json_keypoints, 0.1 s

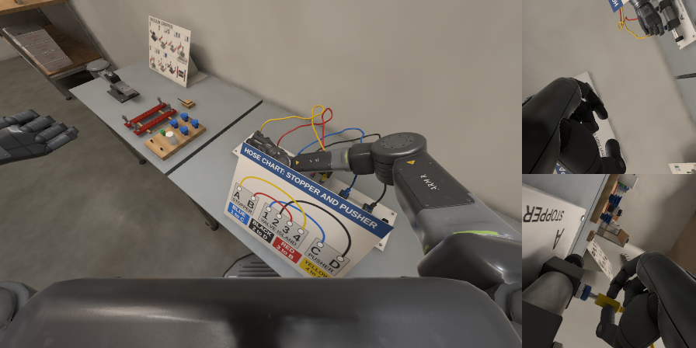R 616 4 98, 97 -5 -23, 6 100 4, 2, tips 17 35 106, 19 58 108, 7 45 63, -10 43 56, -22 42 51. L 373 450 367, 96 -2 -28, 0 100 -6, 16, tips 17 -26 106, 17 -69 108, 6 -44 74, -10 -40 66, -21 -39 60. Base. Head 0 56. Camera 67 2 639, 55 0 -84, 0 -100 0
{"right": {"points": [499.4, 10.6, 125.3, 615.4, -6.5, 97.6, 616.8, 15.2, 98.6], "thumb": [17.3, 34.8, 105.9], "index": [19.0, 58.3, 107.8], "middle": [6.6, 45.0, 62.5], "ring": [-10.1, 43.4, 55.7], "little": [-21.8, 41.7, 51.0]}, "left": {"points": [257.4, 452.1, 400.5, 372.7, 468.1, 366.5, 372.7, 432.4, 368.5], "thumb": [16.8, -25.5, 106.3], "index": [17.0, -68.6, 107.7], "middle": [6.3, -43.8, 74.0], "ring": [-9.8, -40.4, 65.7], "little": [-21.0, -39.4, 59.7]}, "base": [0.0, 0.0, 0.000], "head": [-0.002, 0.976]}

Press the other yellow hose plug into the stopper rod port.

{"right": {"points": [498.8, 10.7, 124.2, 614.8, -5.4, 96.2, 616.0, 14.5, 97.1], "thumb": [18.2, 53.2, 94.0], "index": [22.6, 38.4, 92.0], "middle": [6.6, 44.5, 62.8], "ring": [-10.2, 43.7, 55.4], "little": [-21.4, 41.7, 51.1]}, "left": {"points": [257.5, 451.8, 400.6, 372.9, 467.8, 366.6, 372.9, 432.3, 368.5], "thumb": [17.1, -25.1, 106.1], "index": [17.3, -68.9, 107.6], "middle": [6.3, -43.8, 73.9], "ring": [-9.9, -40.4, 65.5], "little": [-21.7, -39.5, 59.4]}, "base": [0.0, 0.1, 0.000], "head": [-0.001, 0.973]}
